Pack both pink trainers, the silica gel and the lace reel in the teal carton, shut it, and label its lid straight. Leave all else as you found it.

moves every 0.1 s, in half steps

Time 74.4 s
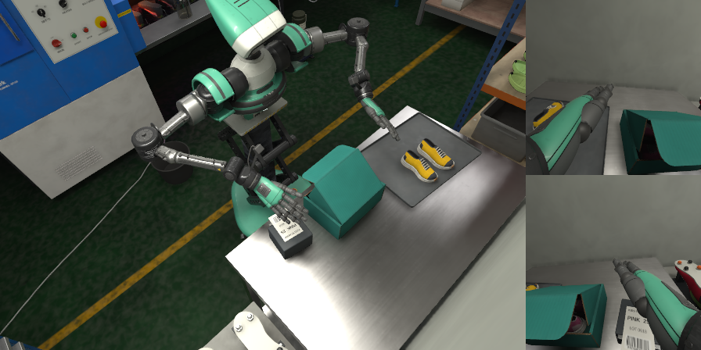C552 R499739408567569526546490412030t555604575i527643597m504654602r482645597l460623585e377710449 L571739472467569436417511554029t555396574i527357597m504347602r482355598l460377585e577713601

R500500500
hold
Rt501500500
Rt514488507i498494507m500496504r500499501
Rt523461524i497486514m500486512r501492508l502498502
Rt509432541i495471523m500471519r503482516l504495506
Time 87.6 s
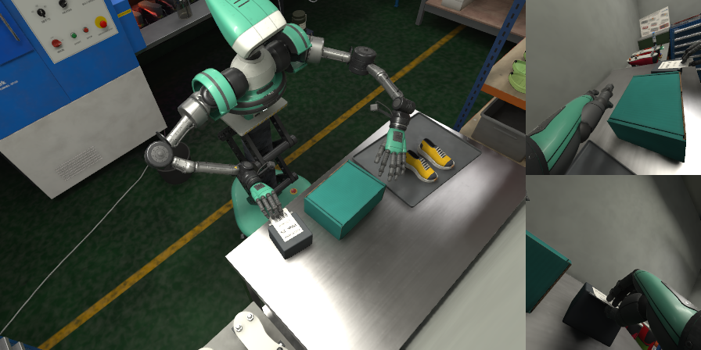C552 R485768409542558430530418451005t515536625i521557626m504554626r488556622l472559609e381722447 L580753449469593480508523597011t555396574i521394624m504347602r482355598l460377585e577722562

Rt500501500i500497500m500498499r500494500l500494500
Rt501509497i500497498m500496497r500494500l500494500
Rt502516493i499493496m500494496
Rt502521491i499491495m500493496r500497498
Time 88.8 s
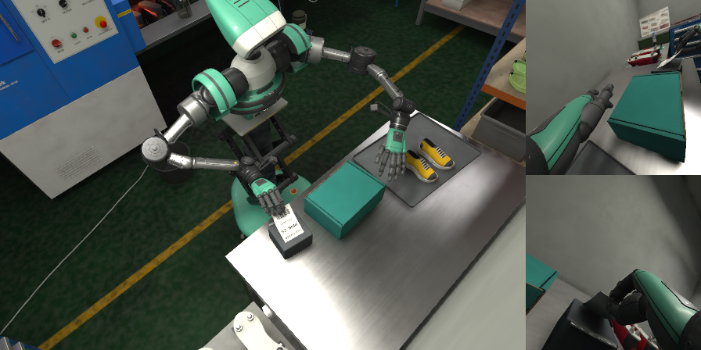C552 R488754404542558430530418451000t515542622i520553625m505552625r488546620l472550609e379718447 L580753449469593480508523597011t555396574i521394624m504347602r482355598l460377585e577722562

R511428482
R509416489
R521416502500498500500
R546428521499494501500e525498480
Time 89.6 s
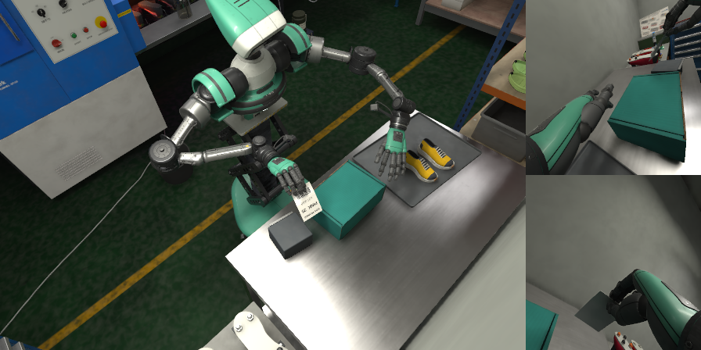C552 R508731410547557433534418454000t515542622i520553625m505552625r488546621l472550609e393718439 L580753449469593480508523597011t555396574i521394624m504347602r482355598l460377585e577722562

R590510548499490501500
R590508548499488501500e592526476
R591508547500488500500t501513495i500490496m500492496e591520482
R591506547500488500500e594520490
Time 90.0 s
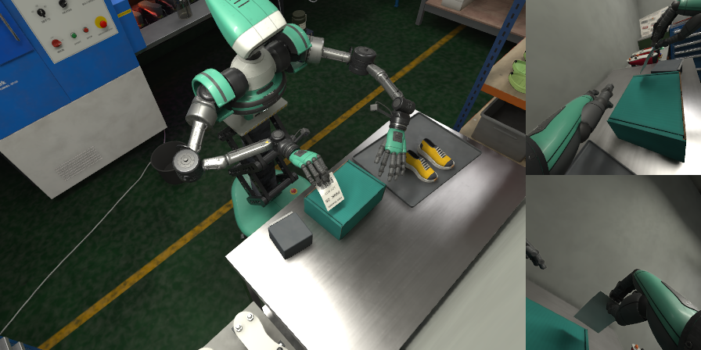C552 R529734420552558437538418457000t515542622i520553625m505552625r488546621l472550609e413724433 L580753449469593480508523597011t555396574i521394624m504347602r482355598l460377585e577723562

R584506545499490501500e585518495
R573506539499492501500e574514501
R550504528500494500500e551506502
R522500512e520502501
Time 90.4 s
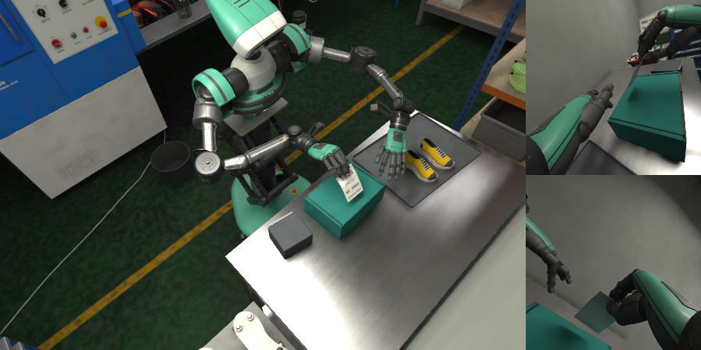C552 R545735428555558439542418460000t515542623i520553625m504551625r488546621l472550609e428727433 L580753449469593480508523597011t555396574i521394624m504347602r482355598l460377585e577722562

hold
hold
hold
hold
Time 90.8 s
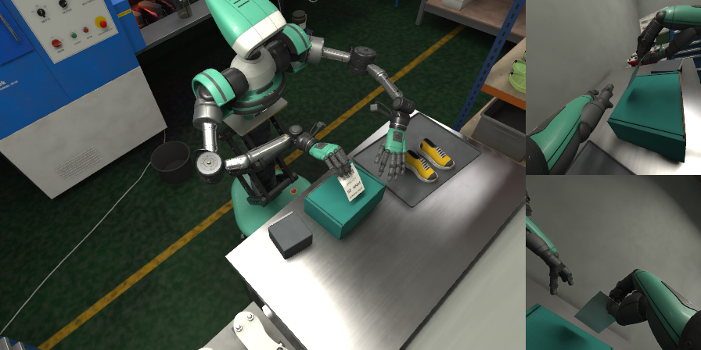C552 R545735429555558440541418460000t515542623i520553625m504551625r488546621l472550609e429727433 L580753449469593480508523597011t555396574i521394624m504347602r482355598l460377585e577722562

R500520503500498500500 L487504495
R497542503 L472508490
R490556507 L464510487
R485560513 L464508487499498499500e500498500
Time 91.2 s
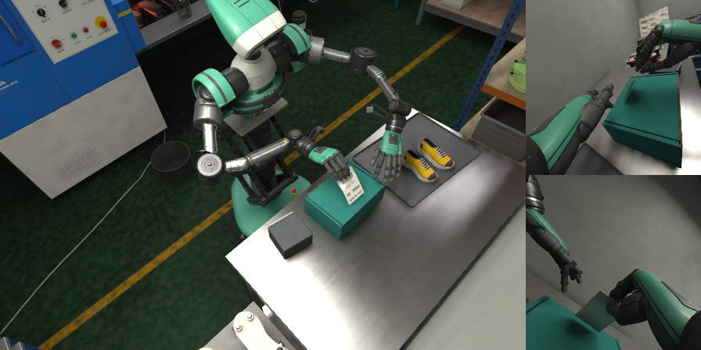C552 R544743429556558440542418460000t515542623i520553625m504551625r488546621l472550609e428731434 L575754448469593480507523597011t555396574i521394624m504347602r482355598l460377585e577723562

R482560519 L467510487e500496500
R479556522 L472508490
R482550519e493518507 L482506495
R488542514e497514506 L493502498
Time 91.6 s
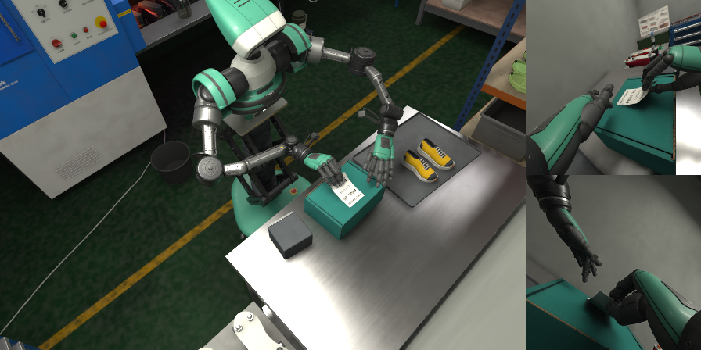C552 R540755434556558440542418460000t515542623i520553625m504551625r488546621l472550609e426736436 L570756445470593479507524597011t555396574i521394624m504347602r482355598l460377585e577723561

R495526507e500508503
R499510501500500500500
Rr501497499
hold
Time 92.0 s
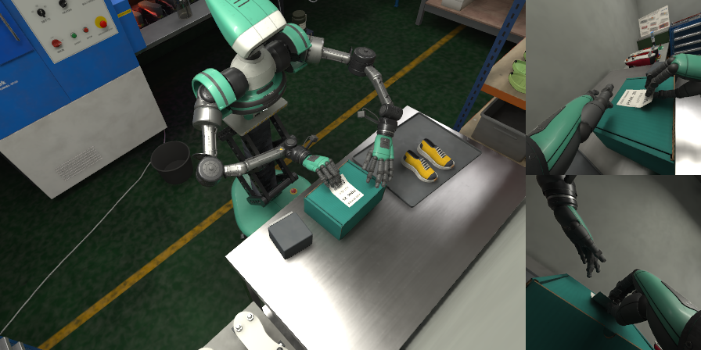C552 R539758435556557440542418461000t515542623i520552625m504551625r487548621l472550609e425737436 L569756445470593479507524597011t555396574i521394624m504347602r482355598l460377585e577723561

hold
R496500496500494500500
R495500494500488500500
R495502494
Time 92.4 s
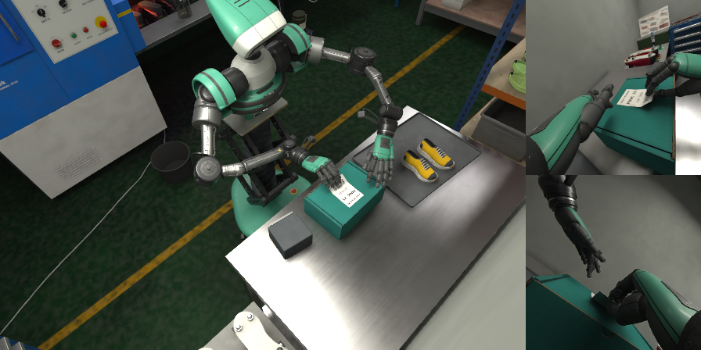C552 R539758434558557442543418462000t516542623i520552625m504551625r488547621l472550609e423736436 L570756445470593479507524597011t555396574i521394624m504347602r482355598l460377585e577723561

Rt500513495r500497498
hold
hold
R497500494500494500500 L485502487
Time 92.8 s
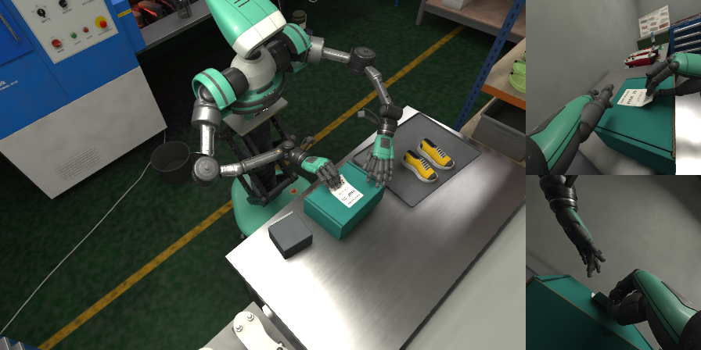C552 R539758434559557443544418463000t516541623i520552625m504551625r487547621l472550609e422736436 L570756445470593479507524597011t555396574i521394624m504347602r482355598l460377585e577723561

R495500494500490500500 L467504473
R495500494501492499500 L451508458
L443510452
L447508456
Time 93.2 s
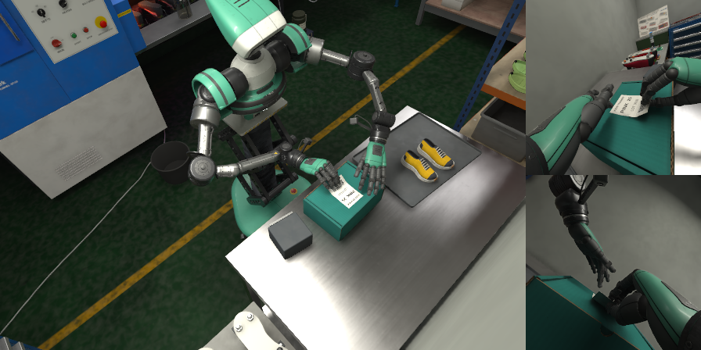C552 R538758433562557447546418465000t516541623i520552625m504550625r488546620l472550609e419734436 L560758438470593479507524597011t555396574i521394624m504347602r482355598l460377585e575724554

L462508467
L478518482499500501500e492502483
L492532494
L500540500
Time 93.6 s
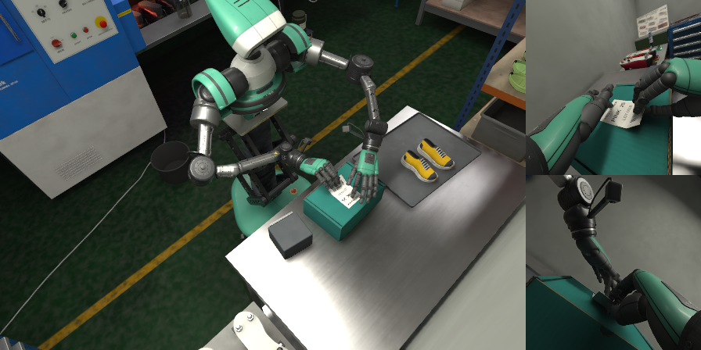C552 R538758433562557447546418465000t516541623i520552625m504550625r488546620l472550609e419734436 L555762433469593479507524597011t555396574i521394624m504347602r482355598l460377585e573724550

L501542501
L501526501
Li498503501
Rt499514495m500494497r500501501 L499516499i496507502
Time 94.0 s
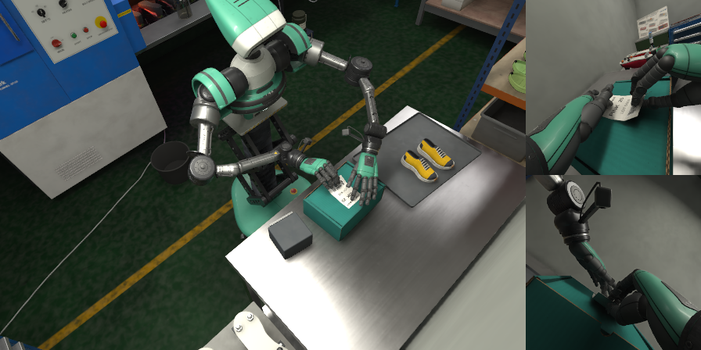C552 R538758433562557446545418465000t515541623i520552625m504551625r488545620l472550609e419734436 L555766433469592477507527596012t555396574i523391623m504347602r482355598l460377585e572727551

Li495511503
Rt499510496i500493497m500495497 Li494510503
Rt500503499i500497499m500498499r500499499 Li494506502
Rt500499500i500501500m501500500r500500499l500501500 Li494506502
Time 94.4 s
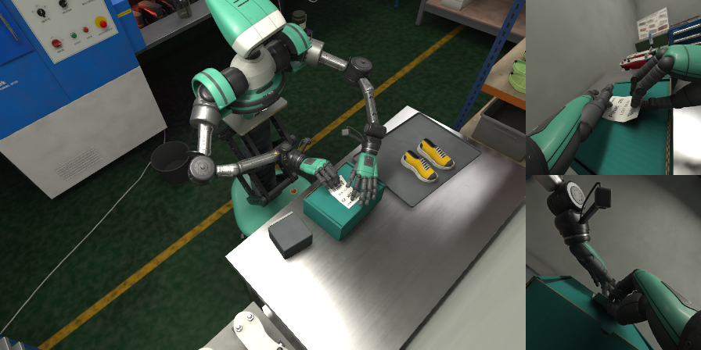C552 R538758433562557446545418465000t515541623i521553625m504551625r488546620l472550609e419734436 L555766433469592476507527596012t555396574i520392623m504347602r482355598l460377585e572728551

Rt500498500m500501500r500501499l500502500 Li495507502
Rt500498500i500502500m500502500r500502500l500503500 Li497507502
Rt500498500i500503500m500503500r500503500l500503500 Li498507502
Rt500494500i500506500m500507500r500507501l500505500 Li500507502
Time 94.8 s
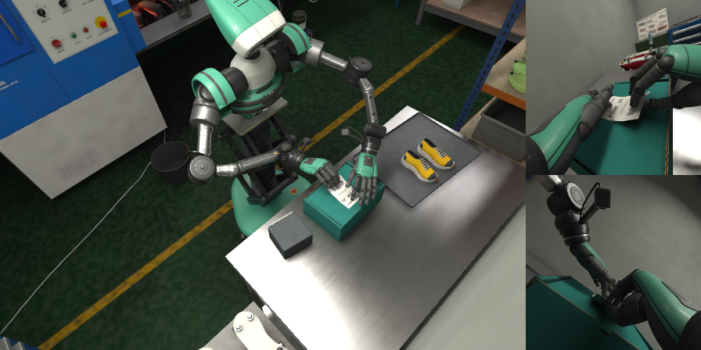C552 R538758434562557447545418465000t515538623i520555625m504553625r488547620l472552609e419734436 L555766433469592476507527596012t555396574i520392623m504347602r482355598l460377585e572728551

Rt500492500m500508500r499513501l500510500 Li501506502
Rt500492500i500504500 Li501506502
Rt500493501i500503501r500508501l500507500 Li500506502
R499500499501500501500 Li498506502
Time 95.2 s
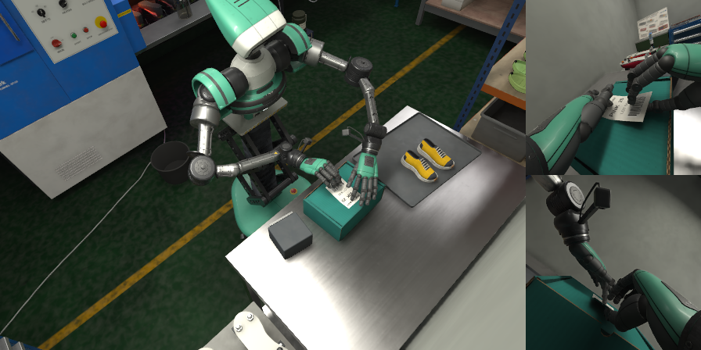C552 R538758433562557447545418465016t515530624i520560625m504561625r487560621l472562609e419734436 L555766433469592476507527596012t555396574i523391623m504347602r482355598l460377585e572728551

R499496499508500509500 Li496506502
R499492499515500516500t499498500 Li494506502
R499492499522500521500t499499500r500501500 Li493506502
R497492503524500524500t499500500 Li492506502
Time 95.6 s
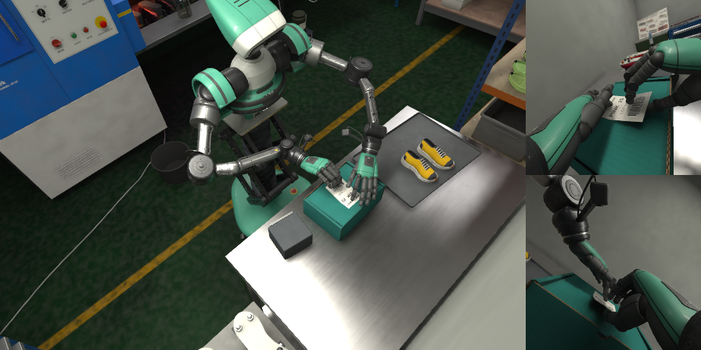C552 R538758433556568453553427457018t516528624i520562626m504561625r488561621l472563609e419731435 L555766433469592476507527596012t555396574i521391623m504347602r482355598l460377585e572728551

R494494505526500525500t499501500e505468490
R494498505524500524500t500504500e505468490 Li495507502
R490502509522500521500t500504500 Li497507502
R481500512516500515500 Li500506502
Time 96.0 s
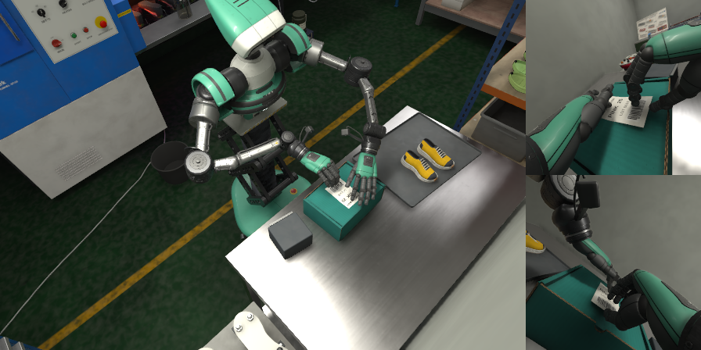C552 R535757436543584466564445446016t515531624i520562626m504561625r488562621l472563609e419725433 L554766433469592476507527596012t555396574i519391623m504347602r482355598l460377585e572728551

R463494501507504507500 Li502506502
R446488482499510501500 Li503506502
R444484451496514498500
R458482424494516497500 Li500506502
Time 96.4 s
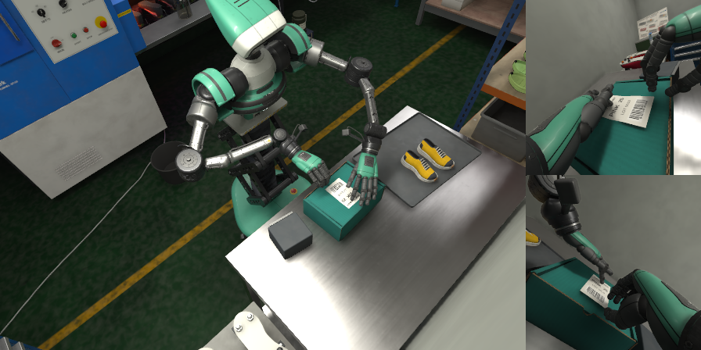C552 R525755432539585464561447441015t515532624i520562626m504561625r488562621l472563609e411723434 L555766433469592476507527596012t555396574i523391623m504347602r482355598l460377585e572728551

R487490409496510498500e476482503 Li497506502
R511502409497504500500e496486498 Li495506502
R517520430 Li494506502
R515534460 Li493506502
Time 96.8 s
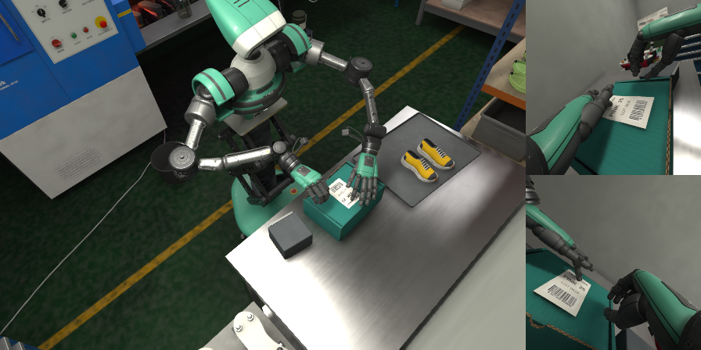C552 R525755415538584461558445440014t515532624i520562626m504561625r488562621l472563609e408721434 L555766433469592476507527596012t555396574i522391623m504347602r482355598l460377585e573728551

R509538481 Li493506502
R503534492
R503522497 Li496507502
Li498508503
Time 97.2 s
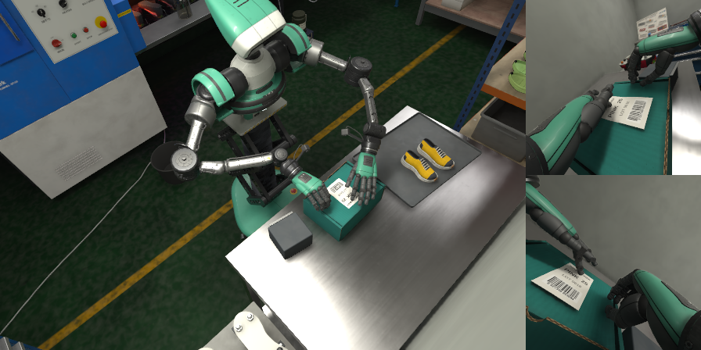C552 R525760413538583460558445440010t515537623i520562626m504561625r488562621l472563609e408723434 L554766433469592476507527596012t555396574i518391623m504347602r482355598l460377585e572728551

Rt500494502 Li501507503
Rt500493502 Li503507503
Rt500492502 L501516499i504508503
R503512494t500491502 L491516508507498499500i503508503
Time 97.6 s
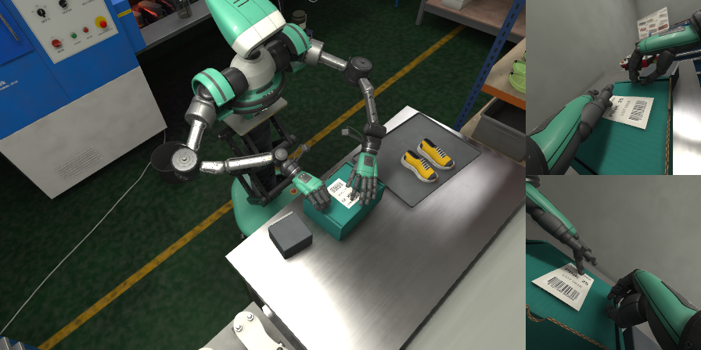C552 R526760413538583460558445440009t515537623i520562626m504561625r488562621l472563609e409723434 L555766433469592476507527596012t555396574i522391623m504347602r482355598l460377585e573728551

Rt500490503 L476516519507498499500i501509503
Rt500489503 L454516542i500510504
Rt500488503 L439516561i499511504e519484548
L435516568i498511504
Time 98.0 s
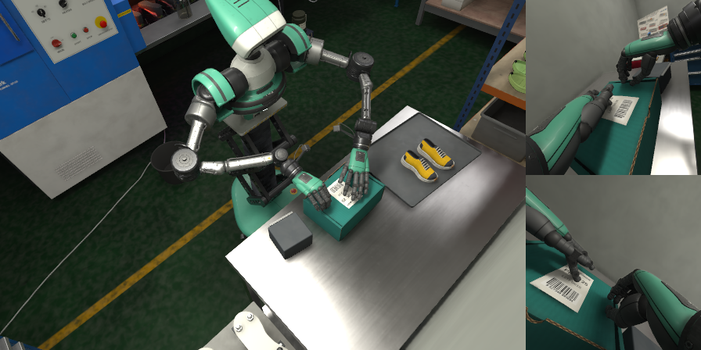C552 R526760413538583461558445440010t515536623i520562626m504561625r488562621l472563609e409723434 L547766441470592476504527596013t555396574i522388622m504347602r482355598l460377585e576726558

Rt500487503 L439512564i499513505
Rt500487503 L463488539i499512504
Rt500486503 L490462507
Rt500485503 L517454465i499508502
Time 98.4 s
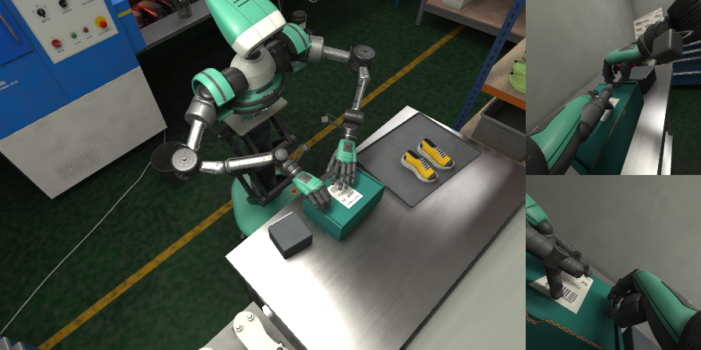C552 R526760413539583460558445440011t515536624i520562626m504561625r488562621l472563609e409723434 L539763449470593477505525597008t555396574i520400626m504347602r482355598l460377585e578723564

Rt500484503 L534464434
Rt500484503 L543480417e481492428
Rt500483502 L542496416e474498427
L536512432
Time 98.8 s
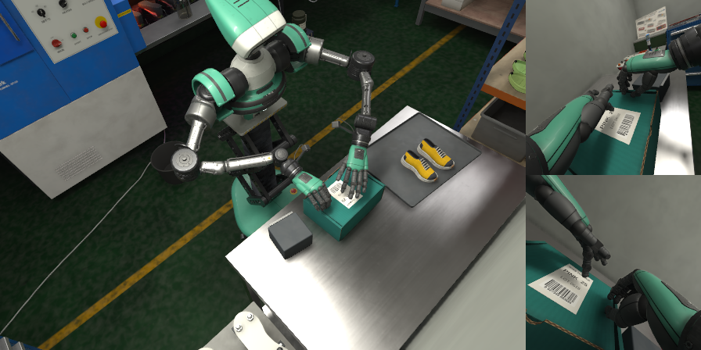C552 R526759413539583460558445440011t515535624i520562626m504561625r488562621l472563609e409723434 L546758436469593479506524597007t555396574i520402626m504347602r482355598l460377585e574722550

Rt500482502 L525528456
L515544478
Rt499482503 L506550495
L491536511
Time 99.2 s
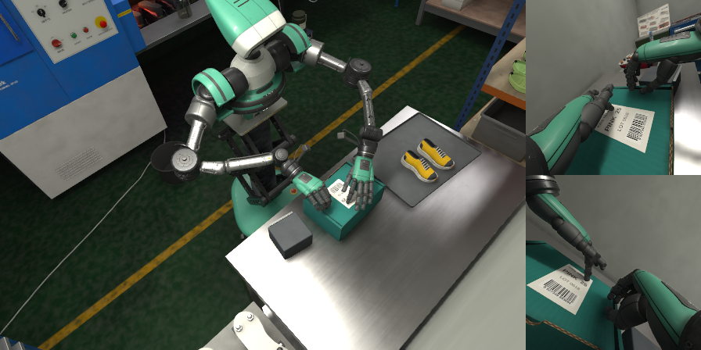C552 R526759412539583460558445440012t516534623i520562626m504561625r488562621l472563609e409723434 L550764428469592478506525597007t555396574i521401626m504347602r482355598l460377585e570726545

L475530526
Rt499481503 L454524542i500506502e520492536
L435520559e522486545
Rt500481503 L430518569e520488549
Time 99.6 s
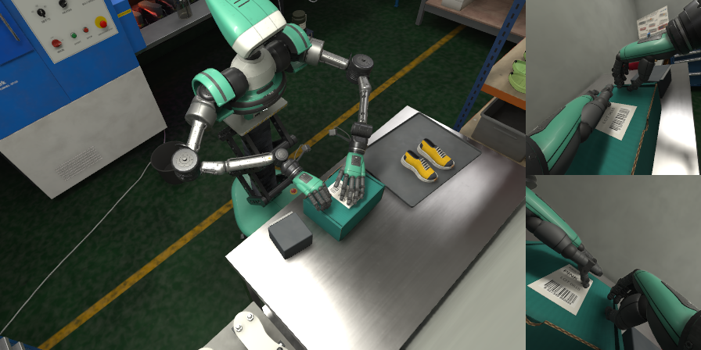C552 R526759412539583460558445440013t515534623i520562626m504561625r488562621l472563609e409723434 L543766436470592476505527596013t555396574i519389622m504347602r482355598l460377585e574725553

Rt499480503 L438512565i501514505
L461488541
L492464512i500512504
L537456488i499508502
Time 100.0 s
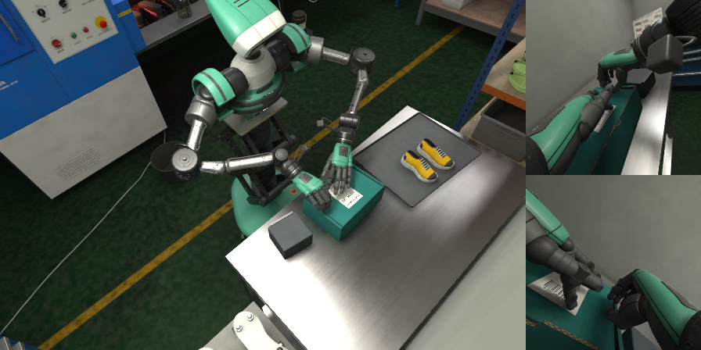C552 R526759412539583460558444440013t515534624i520562626m504561625r488562621l472563609e409723434 L535763445470593477505525597007t555396574i519401626m504347602r482355598l460377585e577723559

L578464475
Rt499480503 L599480472
L603494474
L580512478
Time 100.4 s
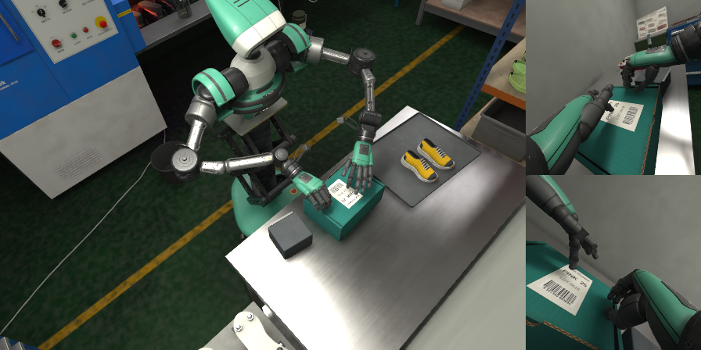C552 R526759412539583460558444440013t515533624i520562626m504561625r488562621l472563609e409723434 L554758440469593479506524597006t555396574i518403626m504347602r482355598l460377585e576722557

L550528484
Rt499480503 L525544488e493514490
L507552496
L491536511
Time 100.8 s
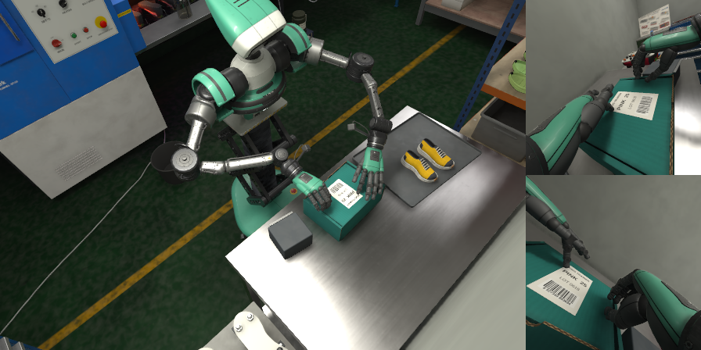C552 R526759412539583460557444440013t515533624i520562626m504561625r488562621l472563609e409723434 L561764437469592477506526596007t555396574i520402626m504347602r482355598l460377585e574726555

L475532526
Rt499480503 L454526542
L435522559
L429518567e514486554
